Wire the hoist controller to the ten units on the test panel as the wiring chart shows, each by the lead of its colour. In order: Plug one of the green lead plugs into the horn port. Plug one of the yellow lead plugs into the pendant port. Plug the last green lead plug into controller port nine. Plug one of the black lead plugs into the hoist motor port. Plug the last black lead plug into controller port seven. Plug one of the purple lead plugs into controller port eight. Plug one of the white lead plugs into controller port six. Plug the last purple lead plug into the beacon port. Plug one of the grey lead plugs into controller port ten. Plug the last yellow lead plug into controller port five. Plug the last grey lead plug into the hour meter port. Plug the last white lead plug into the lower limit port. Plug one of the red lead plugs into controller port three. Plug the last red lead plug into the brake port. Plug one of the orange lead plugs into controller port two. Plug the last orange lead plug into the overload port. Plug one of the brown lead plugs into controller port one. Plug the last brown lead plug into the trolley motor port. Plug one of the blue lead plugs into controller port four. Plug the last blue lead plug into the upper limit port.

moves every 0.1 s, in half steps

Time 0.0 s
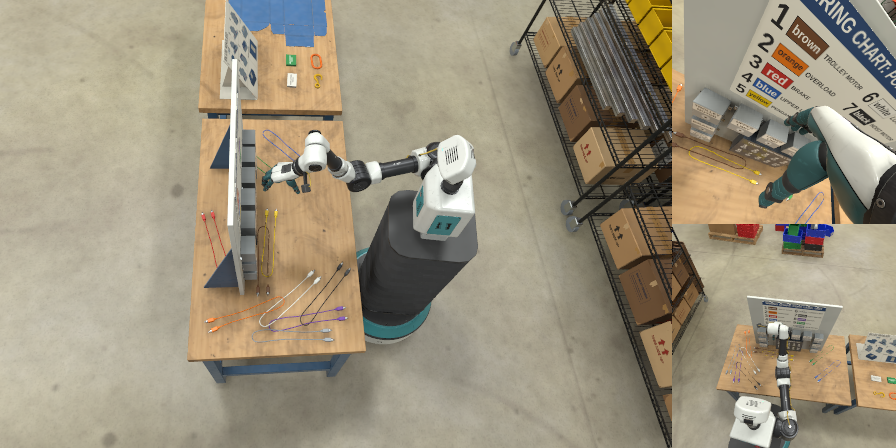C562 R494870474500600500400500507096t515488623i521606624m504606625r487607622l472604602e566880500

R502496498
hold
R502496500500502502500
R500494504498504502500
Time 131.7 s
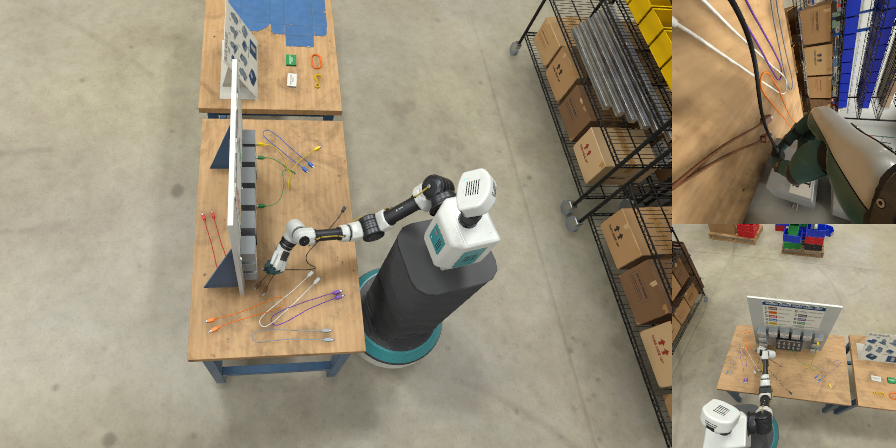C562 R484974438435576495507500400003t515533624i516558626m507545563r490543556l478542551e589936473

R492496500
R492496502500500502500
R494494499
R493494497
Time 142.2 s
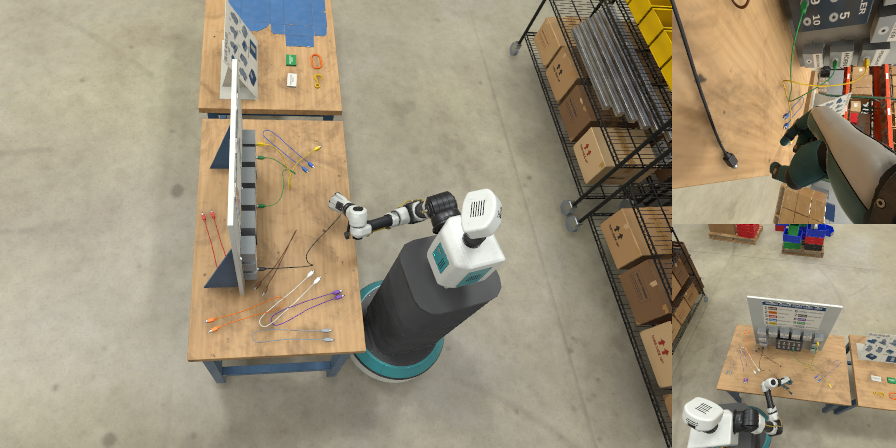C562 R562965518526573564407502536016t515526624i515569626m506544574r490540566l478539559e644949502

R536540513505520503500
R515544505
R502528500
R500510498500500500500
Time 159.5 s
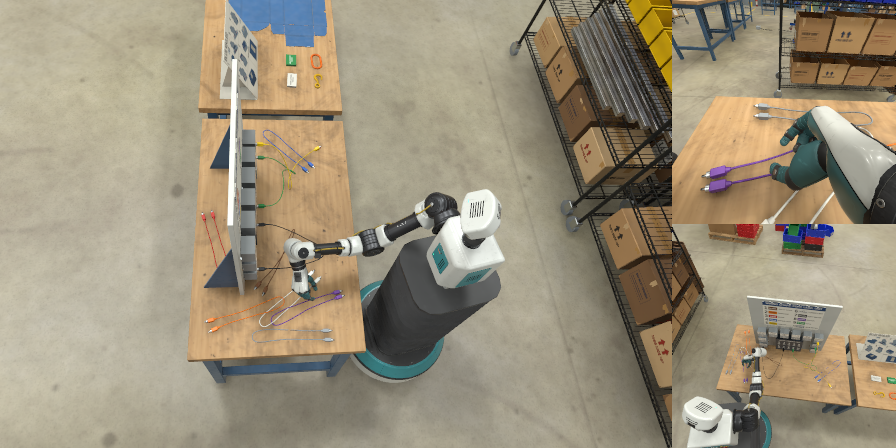C562 R533971411554583484477496403017t515525624i515568625m506544574r490540566l479539560e588935456

R502496500
hold
hold
B499497504
B497491511
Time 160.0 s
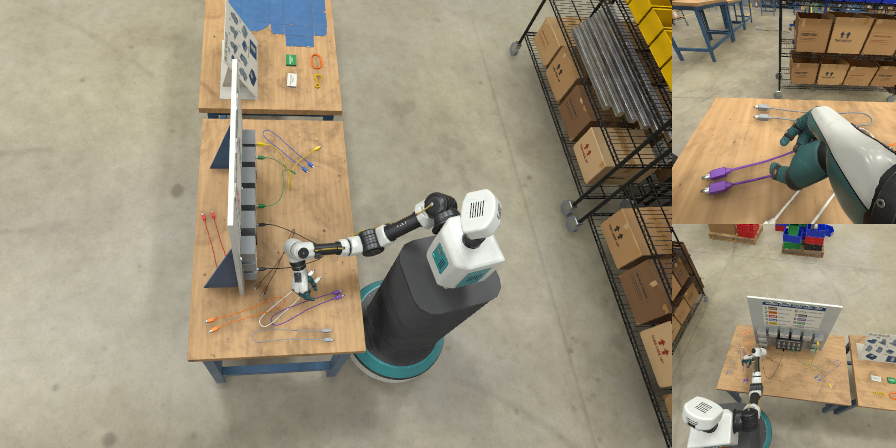C562 R533971411554583484477496403017t515525624i515568625m506544574r490540566l479539560e588935456

B495484519
B493477527
B492471533
B491466539
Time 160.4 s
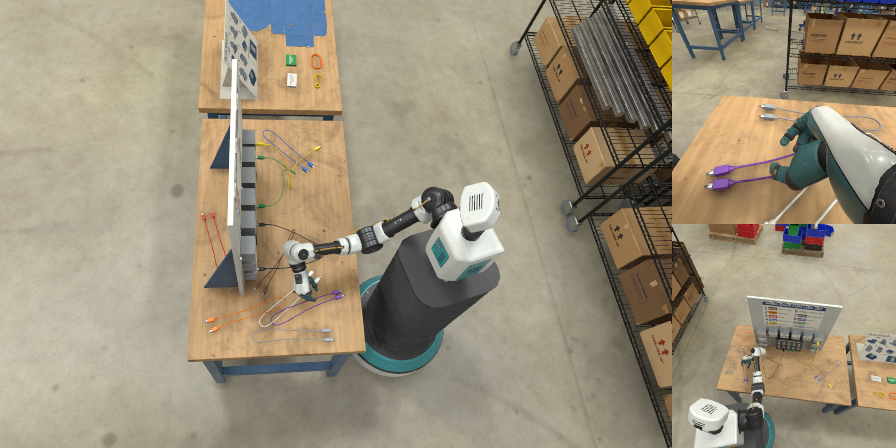C562 R534971411555583488485496401017t515525624i515568625m506544574r490540566l479539560e586935460

B490461545
B489458550
B488454554
B487452556
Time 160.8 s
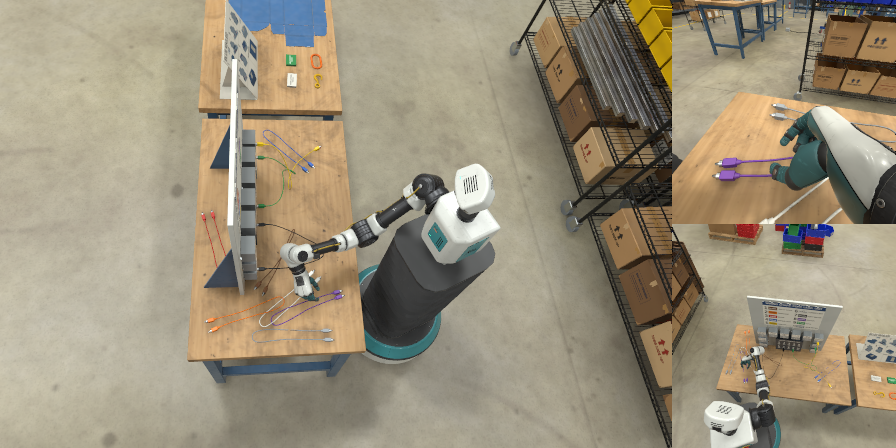C562 R536971412556583496499496400017t515525624i515568625m506544574r490540566l479539560e581935467

B487451558
B487451557
B487451556
B488454554
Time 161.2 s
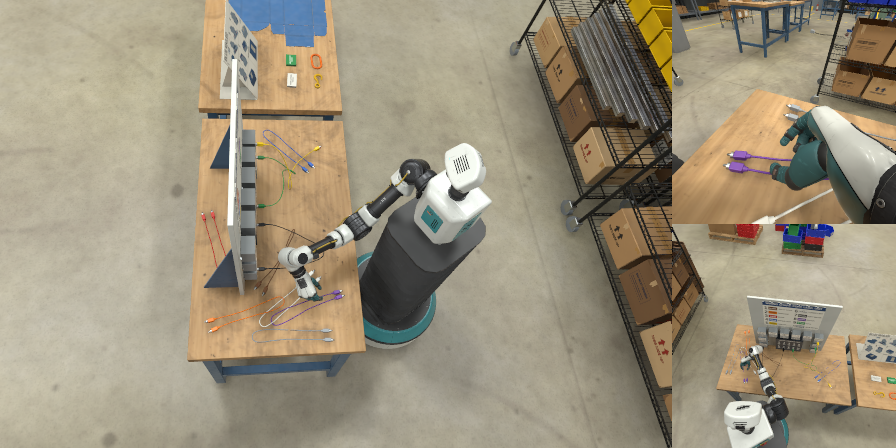C562 R539971413556583505516496401017t515525624i515568625m506544574r490540566l479539560e574935475

B489457551
B490461546
B490466540
B492471534
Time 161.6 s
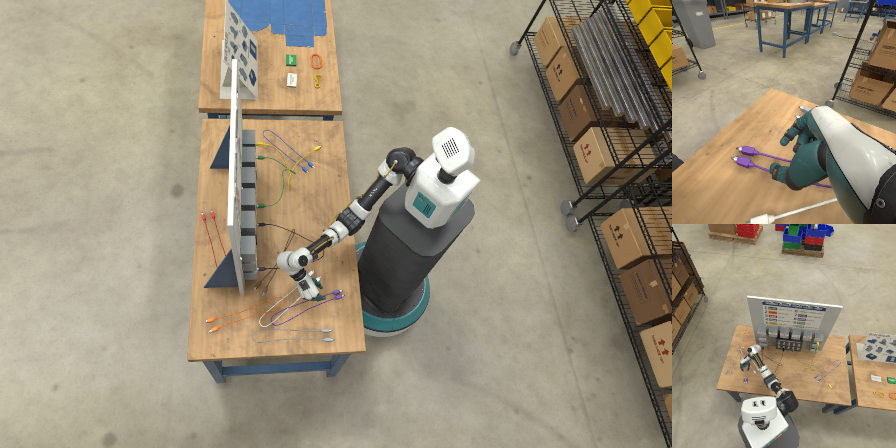C562 R541971414555583513530496405017t515525624i515568625m506544574r490540566l479539560e567935480

B493477527
B495484519
B497490512
hold
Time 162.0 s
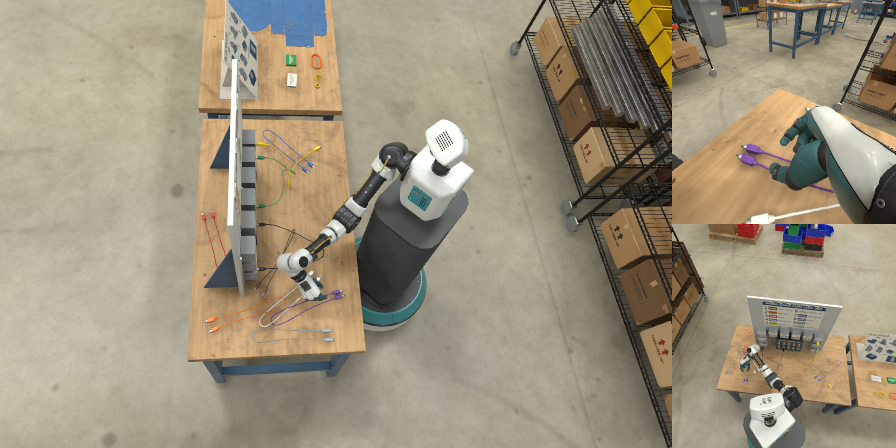C562 R542971414554583516536496407017t515525624i515568625m506544574r490540566l479539560e564935482

hold
hold
hold
hold
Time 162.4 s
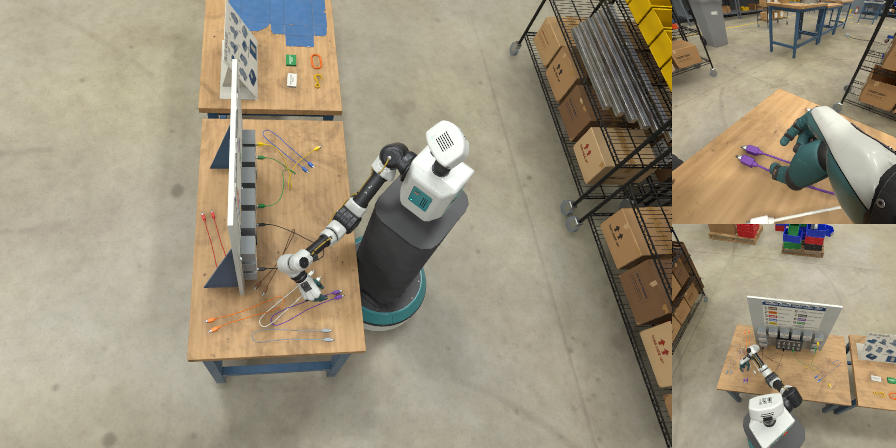C562 R543971414554583517536496407017t515525624i515568625m506544574r490540566l479539560e564935482

R512504509505502493500
R523514513510504485500
R528526515512506481500
R526534515511508483500
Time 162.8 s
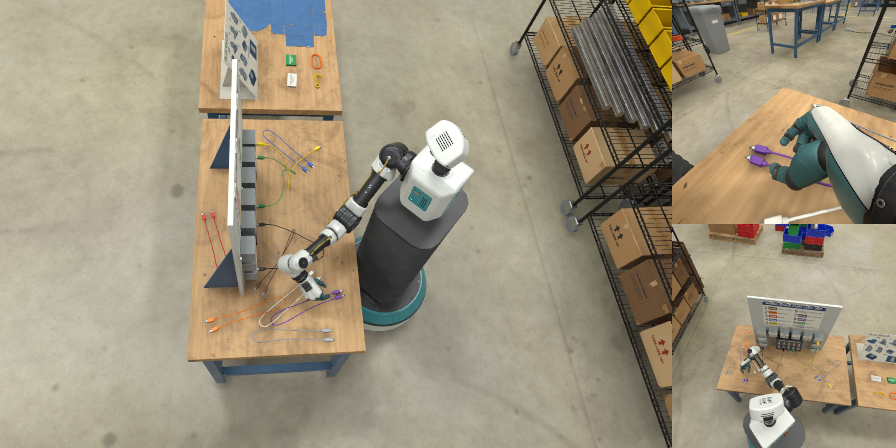C562 R546974416561577519533498406017t515525624i515568625m506544574r490540566l479539560e564936483

R522538515509508488500
R516534513505506493500
R510518506
R506506502
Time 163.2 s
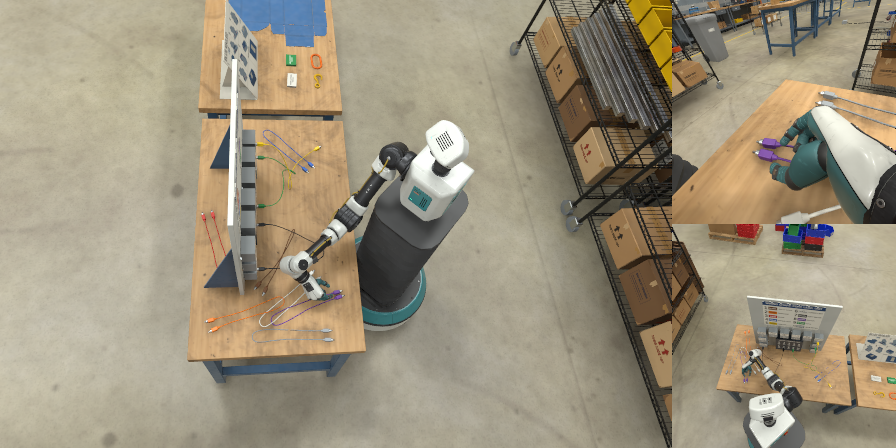C562 R550981419567572520529500404017t515525624i515568625m506544574r490540566l479539560e566938486

hold
hold
R510496506
R519496512
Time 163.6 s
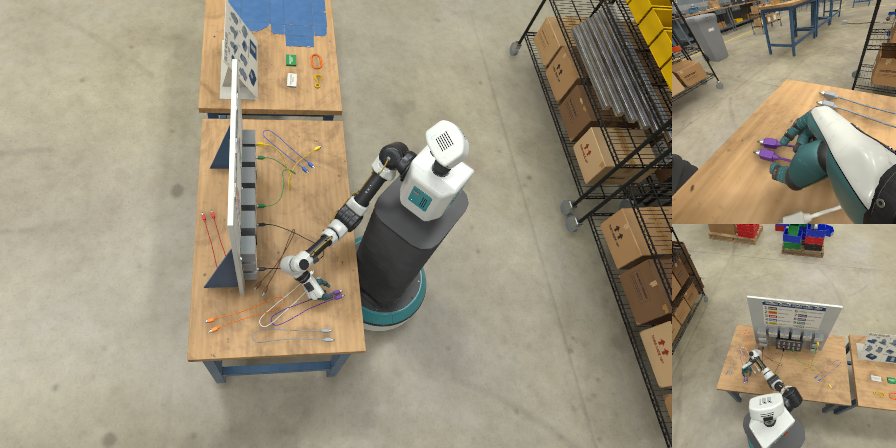C562 R551981419566572520529500404017t515525624i515568625m506544574r490540566l479539560e566939486

R526498517
R528498517
R526500517
R523502513
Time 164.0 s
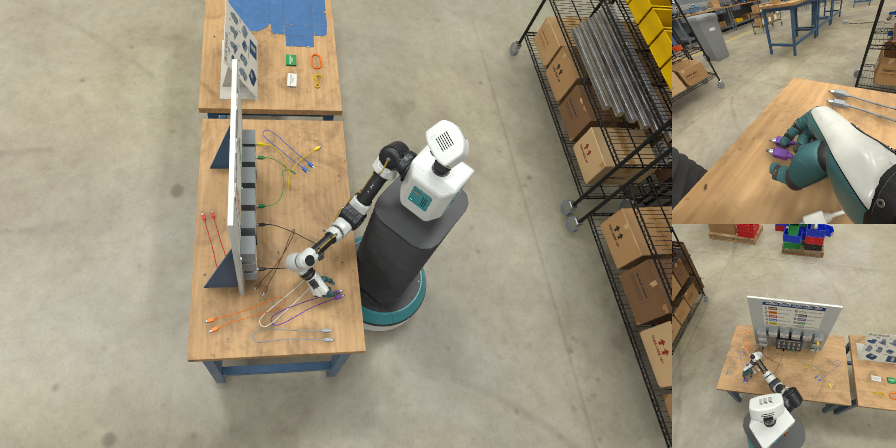C562 R555982423566572520529500404017t515525624i515568625m506544574r490540566l479539560e571944490

R514506508
R507512503
hold
R503502499
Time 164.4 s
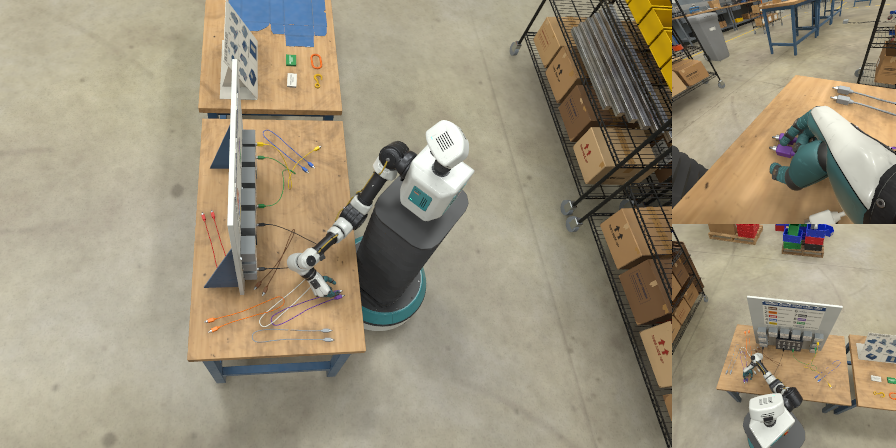C562 R557984423566572520529500404017t515525624i515568625m506544574r490540566l479539560e572945491

hold
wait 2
R502498501
R502502501
R502504501
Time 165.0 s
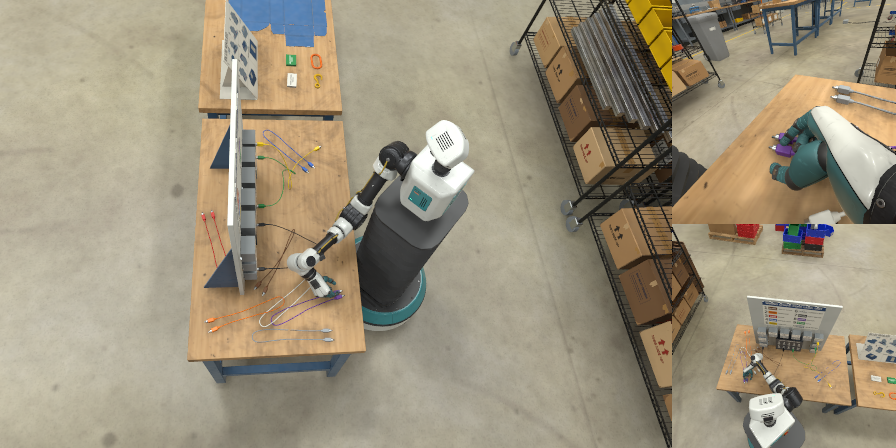C562 R557985423566572520529500404017t515525624i515568625m506544574r490540566l479539560e572945491

R504504501500502500500
R504504501
R502496501500500500500
R502496501
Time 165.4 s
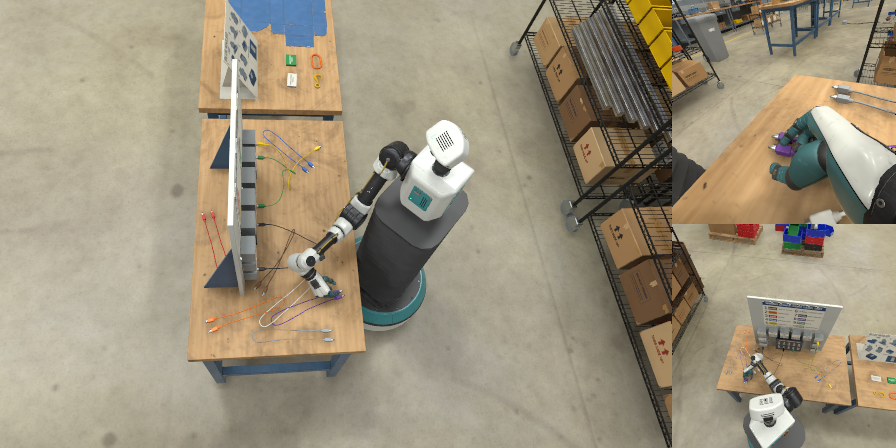C562 R557985423567572519528500404016t515525624i515568625m506544574r490540566l479539560e572945491

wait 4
R504498501
R503500503
R502500507
R497500512
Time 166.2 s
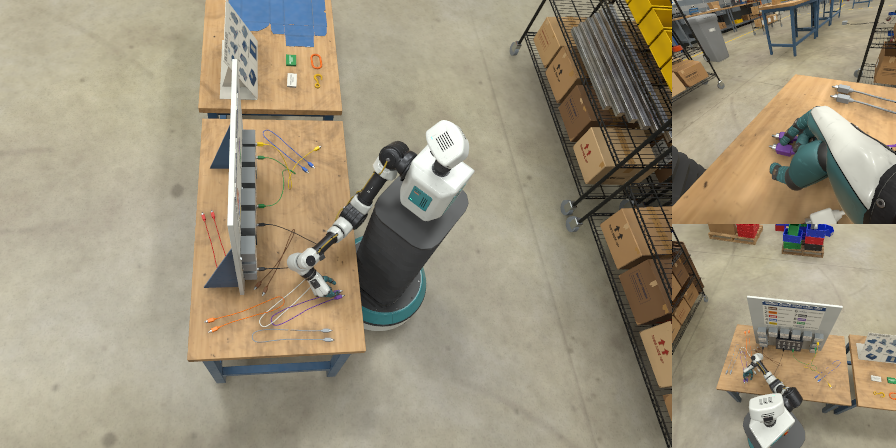C562 R557985424567572519528499404017t515525624i515569625m506544574r490540566l479539560e572945492

R499502514
R498502516i499499500
R498502516
R499502514
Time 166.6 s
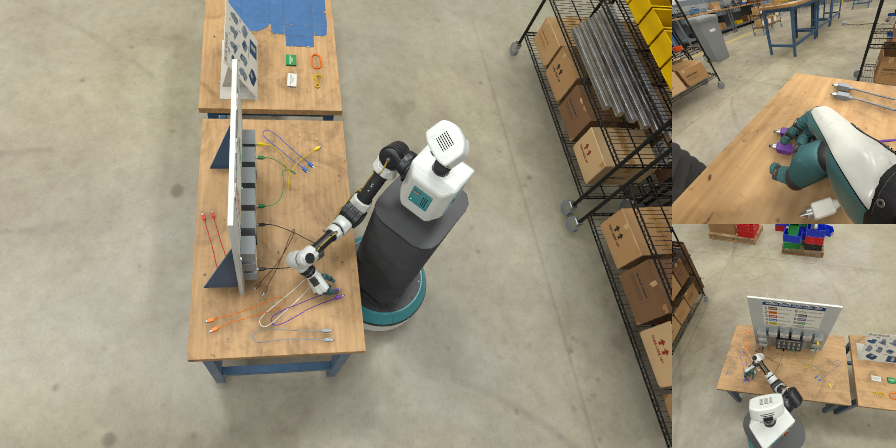C562 R556985426567572519528499404018t515525624i515571626m506544574r490540566l479539560e572945494

R501494509i499497500
R503484503
Ri500497500
R503490499i500499500
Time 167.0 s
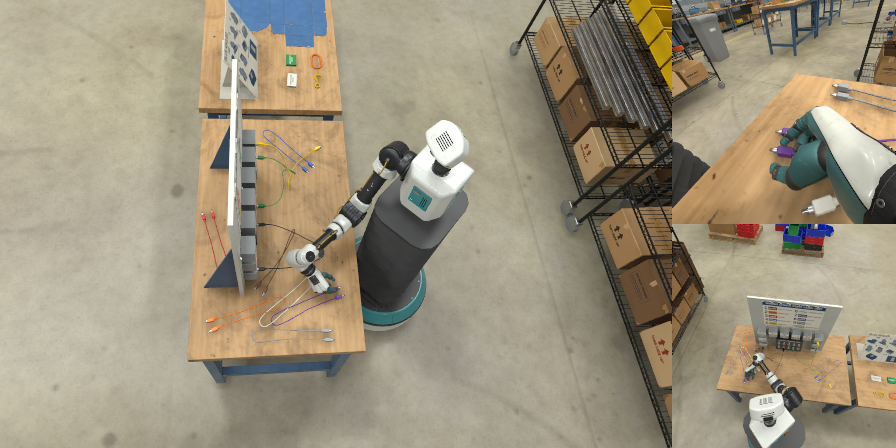C562 R556983427567572519528500404016t515525624i515568626m506544574r490540566l479539560e572946495

hold
R503496499i500501500
hold
R501498492501496503500
R500500483501490503500
